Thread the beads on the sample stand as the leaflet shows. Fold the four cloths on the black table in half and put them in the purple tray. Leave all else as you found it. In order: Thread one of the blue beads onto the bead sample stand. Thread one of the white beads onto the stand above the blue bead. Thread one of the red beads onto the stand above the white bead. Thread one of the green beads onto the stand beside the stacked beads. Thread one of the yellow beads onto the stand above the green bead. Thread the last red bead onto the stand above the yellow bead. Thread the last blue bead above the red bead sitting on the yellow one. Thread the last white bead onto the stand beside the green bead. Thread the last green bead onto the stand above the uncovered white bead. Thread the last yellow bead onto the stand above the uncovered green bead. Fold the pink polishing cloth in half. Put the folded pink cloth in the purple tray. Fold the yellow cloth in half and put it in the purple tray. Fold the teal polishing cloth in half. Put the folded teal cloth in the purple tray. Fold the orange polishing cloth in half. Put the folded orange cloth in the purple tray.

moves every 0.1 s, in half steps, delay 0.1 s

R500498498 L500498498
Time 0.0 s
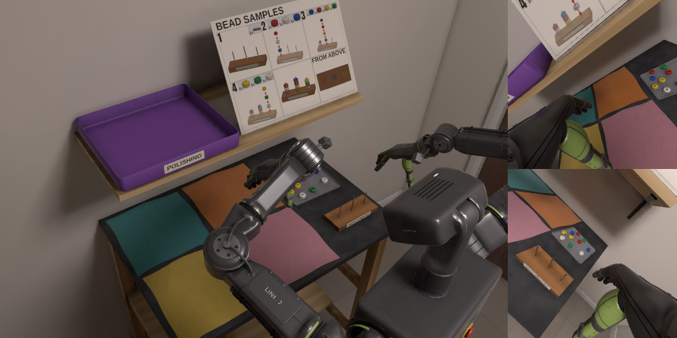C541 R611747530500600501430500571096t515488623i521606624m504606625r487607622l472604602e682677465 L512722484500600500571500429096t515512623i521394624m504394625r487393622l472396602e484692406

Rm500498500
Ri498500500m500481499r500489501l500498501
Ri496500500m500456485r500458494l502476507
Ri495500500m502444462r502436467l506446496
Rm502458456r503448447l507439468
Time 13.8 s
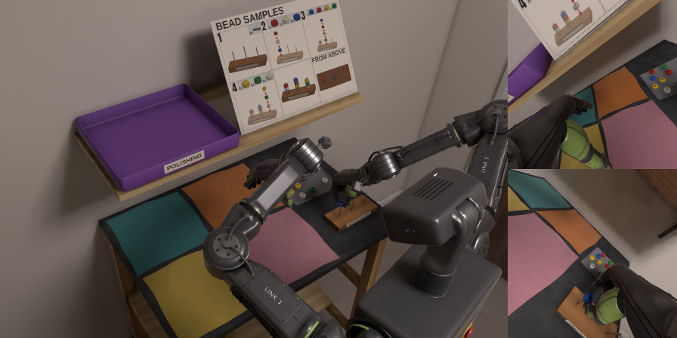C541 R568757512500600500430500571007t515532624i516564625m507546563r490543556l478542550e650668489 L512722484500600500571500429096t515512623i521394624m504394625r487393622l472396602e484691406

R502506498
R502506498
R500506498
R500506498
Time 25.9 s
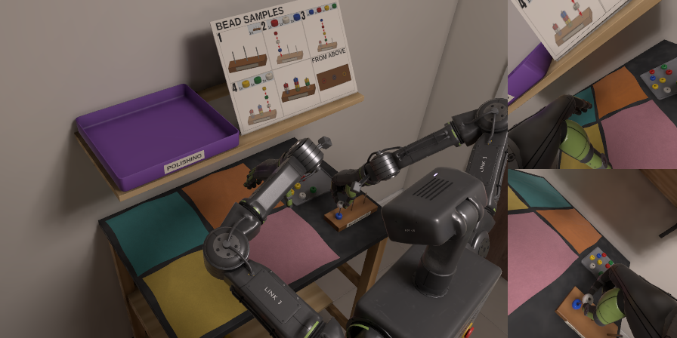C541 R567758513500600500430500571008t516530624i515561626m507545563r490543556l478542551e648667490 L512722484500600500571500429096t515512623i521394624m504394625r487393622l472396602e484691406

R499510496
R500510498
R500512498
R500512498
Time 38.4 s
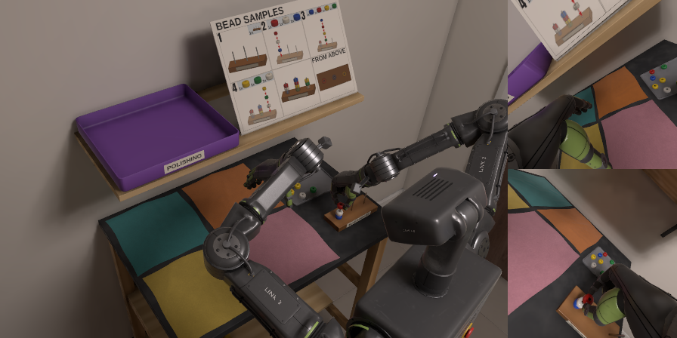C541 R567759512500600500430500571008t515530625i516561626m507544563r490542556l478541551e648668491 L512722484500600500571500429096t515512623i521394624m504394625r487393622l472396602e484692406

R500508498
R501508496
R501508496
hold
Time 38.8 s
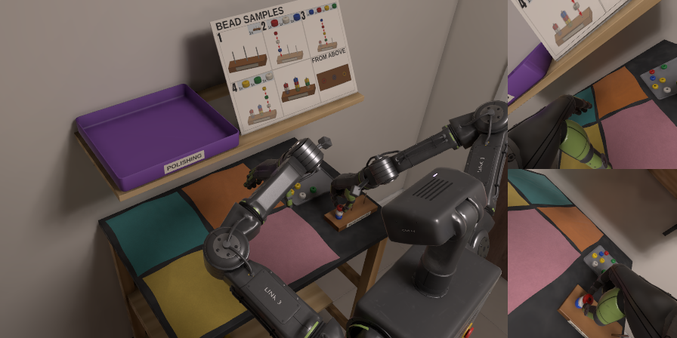C541 R567762512500600500430500571008t515530625i516561626m507544563r490542556l478541551e648671492 L512722484500600500571500429096t515512623i521394624m504394625r487393622l472396602e484692406

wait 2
Rt501506498i501494498
R500498498t500501500i500499500
Rt500498500i500502500
Rt500496500i500504500
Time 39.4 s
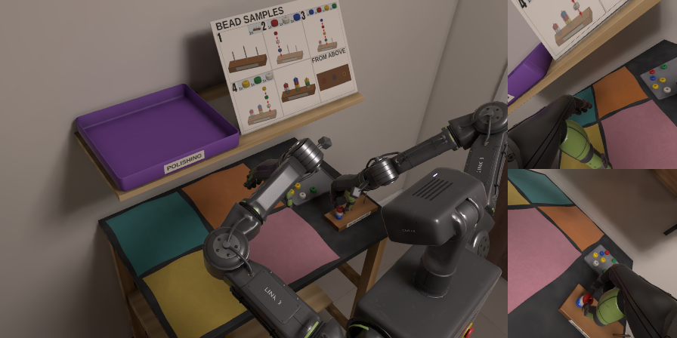C541 R567762512500600500430500571009t515529625i516562626m507544563r490542556l478541551e648671493 L512722484500600500571500429096t515512623i521394624m504394625r487393622l472396602e484692406

Rt500491499i500510499m500500502r500499502l500499502
Rt500493500m500497504r500497503l500499504
Rt500497500i499505500m500500507r500499506l500499503
Rm500500506l501499505
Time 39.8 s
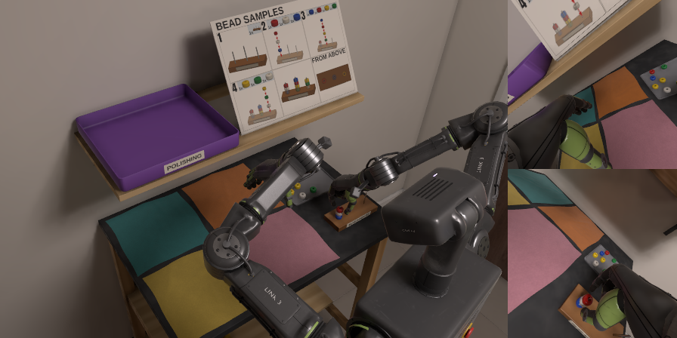C541 R567762512500600500430500571021t515521624i516571625m507543566r490540559l478540554e648671493 L512722484500600500571500429096t515512623i521394624m504394625r487393622l472396602e484692406

Rm499501506r500500503
Rt500501500m499500505r500500502l501499504
Rm500500502r500500502l500500502
Rm500500502r500500502l500500502
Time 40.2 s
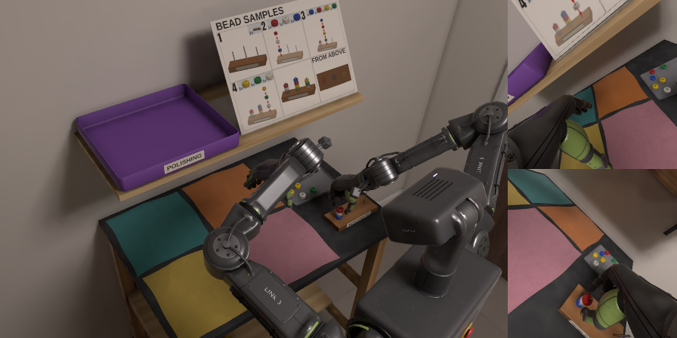C541 R567762512500600500430500571020t515523624i515571626m506543573r490540564l479539559e648671493 L512722484500600500571500429096t515512623i521394624m504394625r487393622l472396602e484692406

Rr500500502
Rr500500502
hold
R500490498
R500478498
R498472500
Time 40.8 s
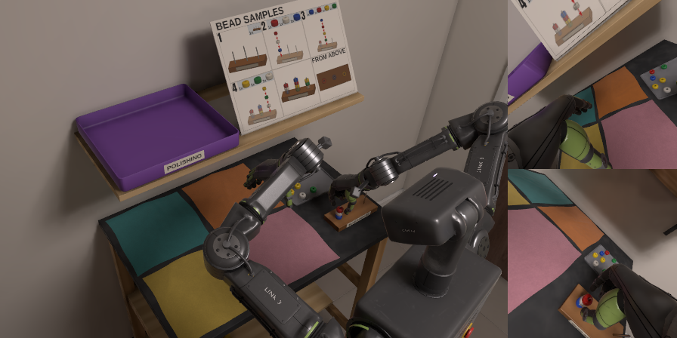C541 R567762512500600500430500571019t515523624i515571626m506543574r490540566l478539560e648671492 L512722484500600500571500429096t515512623i521394624m504394625r487393622l472396602e484692406

R495470507500498500500
R487478525500492500500
R475486550500486500500
R471492561500482500500e465496511
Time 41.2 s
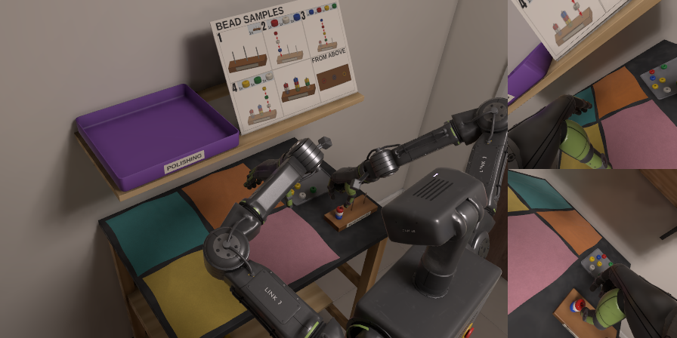C541 R565756517500600500427500568019t515523624i515571626m506543574r490540566l478539560e644665490 L512722484500600500571500429096t515512623i521394624m504394625r487393622l472396602e484692406

R474496556502478500500e477512519
R479500549502478502500
R480500543500478502500
R479504539500476500500
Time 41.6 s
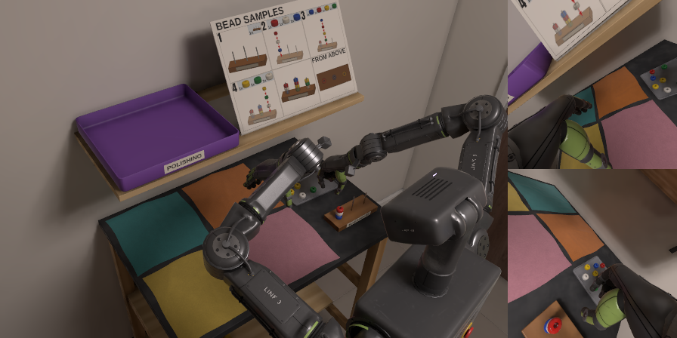C541 R560756529500600500417500556019t515523624i515571626m506543574r490540566l478539560e641670495 L512722484500600500571500429096t515512623i521394624m504394625r487393622l472396602e484691406

R481510538502474500500
R483514536502472502500
R484514534500472502500
R488518531500472500500e489552525
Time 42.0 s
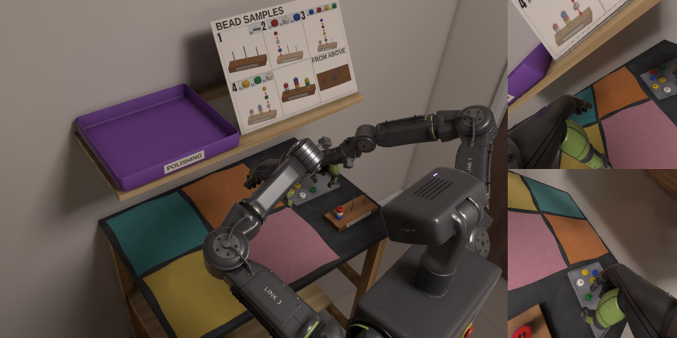C541 R556759537500600500409500541019t515523624i515571626m506543574r490540566l478539560e642680500 L512722484500600500571500429096t515512623i521394624m504394625r487393622l472396602e484691406

R487522527502470500500e482546522
R488524523502468502500e482548520
R492526520502470502500e481542516
R495522513502474502500e480530512
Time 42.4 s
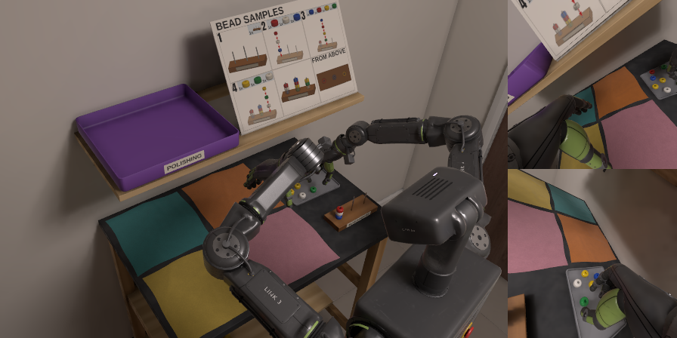C541 R553764544500600499402500519019t515523624i515571626m506543574r490540566l478539560e638691505 L512722484500600500571500429096t515512623i521394624m504394625r487393622l472396602e484691406

R495514507500480502500
R496508503500488500500
hold
hold
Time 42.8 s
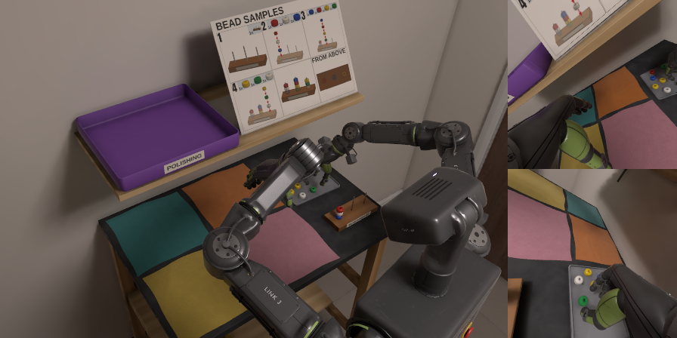C541 R552768546500600500400500504019t515523624i515571626m506543574r490540566l478539560e635696508 L512722484500600500571500429096t515512623i521394624m504394625r487393622l472396602e484691406

hold
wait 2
R500500498
R500504498
R497510496
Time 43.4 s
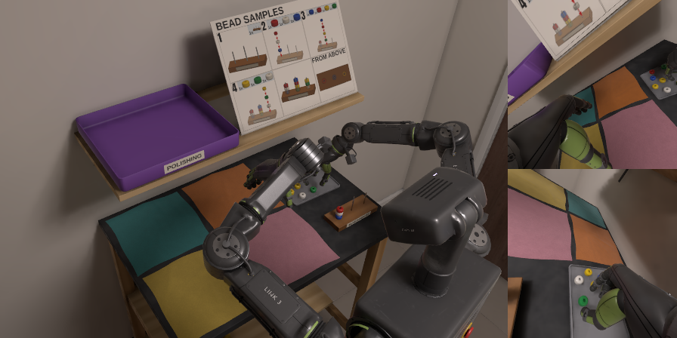C541 R552769546500600500400500504019t515523624i515571626m506543574r490540566l478539560e635696508 L512722484500600500571500429096t515512623i521394624m504394625r487393622l472396602e484691406

R497512496
R500512498
R502512498e492500502
R499510496e490494500
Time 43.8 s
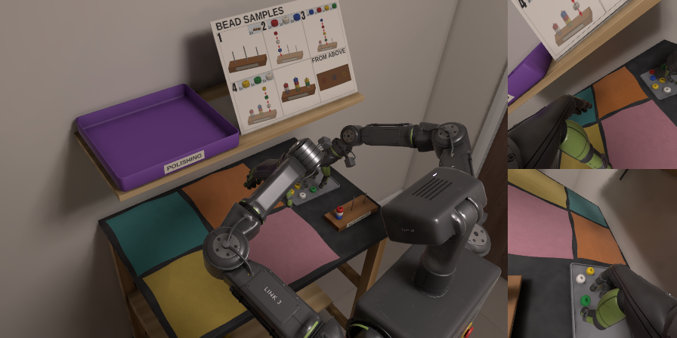C541 R552772546500600500400500504019t515523624i515571626m506543574r490540566l478539560e634698508 L512722484500600500571500429096t515512623i521394624m504394625r487393622l472396602e484691406

R499508496e492494500
R502506498e494500501
hold
hold
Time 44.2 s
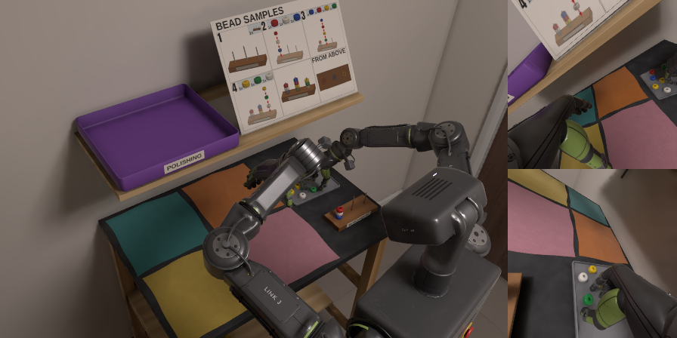C541 R551774546500600500400500504019t515523624i515571626m506543574r490540566l478539560e632697508 L512722484500600500571500429096t515512623i521394624m504394625r487393622l472396602e484691406

R499498496t500505500i500494500
hold
Rt500505500i500493500
Rt499504500i500493500
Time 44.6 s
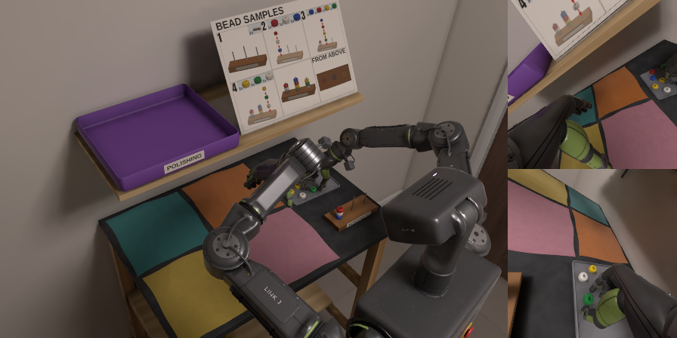C541 R551774546500600500400500504014t515526624i515568626m506543574r490540566l478539560e632697508 L512722484500600500571500429096t515512623i521394624m504394625r487393622l472396602e484691406

Rt499504500i500493500
Rt500504500i501493500
Rt501502499i501496498
Rt501507498i501492497m500500498r500500498l500500498
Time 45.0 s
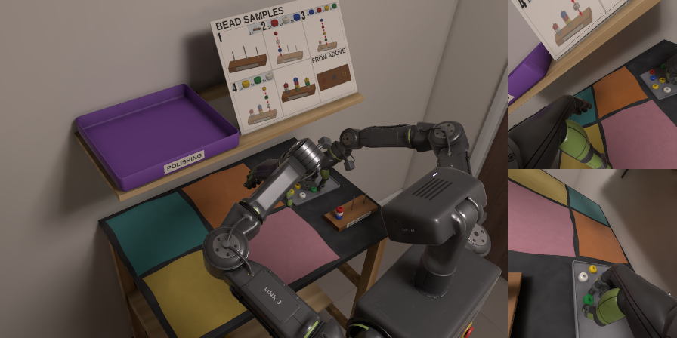C541 R551774546500600500400500504008t515529625i515561627m506543574r490540566l478539560e632697508 L512722484500600500571500429096t515512623i521394624m504394625r487393622l472396602e484691406

Rt501512497i501489496m500500497r500500497l501500497
Rt501513497i502489497
Rm500500497r500500497l501501497
Rm500500497r500500497
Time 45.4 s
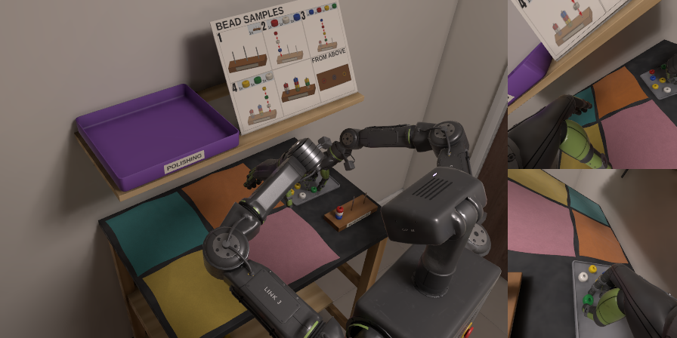C541 R551774546500600500400500504007t515529624i515561626m506543572r490540563l479539557e632697508 L512722484500600500571500429096t515512623i521394624m504394625r487393622l472396602e484691406

Ri501488496m500500497l500500498
Ri501488496m500500497r500500497l500500498
hold
Rm500500497r500501497l500501498
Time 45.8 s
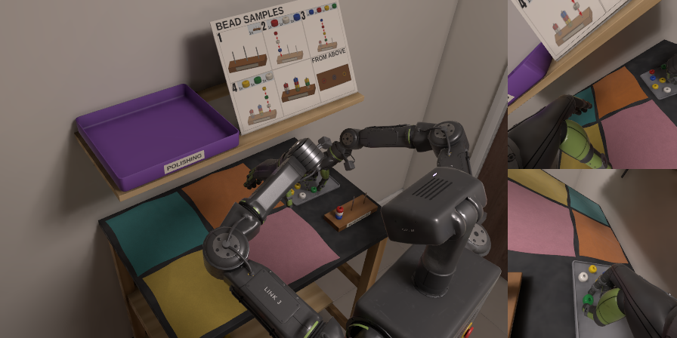C541 R551774546500600500400500504007t515530624i515561626m506544568r490540560l479540555e632697508 L512722484500600500571500429096t515512623i521394624m504394625r487393622l472396602e484691406

hold
Rm500500497r500501498l500501498
R502488498
R502478498
R501468496m500501498r500501499l500501499
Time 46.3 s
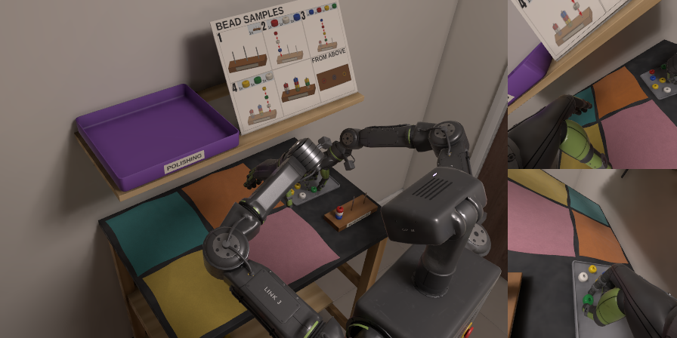C541 R552774546500600500400500504007t515530625i515561626m506544565r490541557l478541552e632696508 L512722484500600500571500429096t515512623i521394624m504394625r487393622l472396602e484691406

R503462493502502500500
R506462491500508500500
R508462488500514500500r499502499
R512464487500520500500
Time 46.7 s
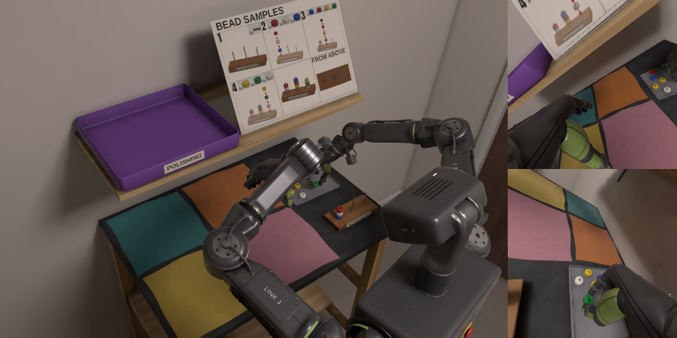C541 R552767546500600500400500507008t515530625i515561626m506545563r490542556l478542551e635692507 L512722484500600500571500429096t515512623i521394624m504394625r487393622l472396602e484691406

R515466483500526500500
R516468478500530500500
R518470478500534498500
R522472475500536498500
